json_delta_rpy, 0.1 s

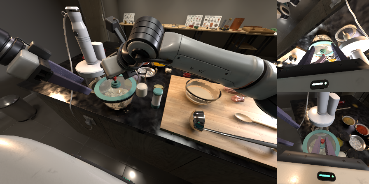R 433 247 176, 38 64 -67, 86 -51 0, 18. L 327 316 181, 47 -26 -84, 48 88 0, 75. Base. Head 20 44. Camera 147 28 403, 68 25 -69, 34 -94 0

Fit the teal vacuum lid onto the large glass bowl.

{"right": {"position": {"x": 0.1, "y": -0.4, "z": -1.0}, "grip": 0.00}}
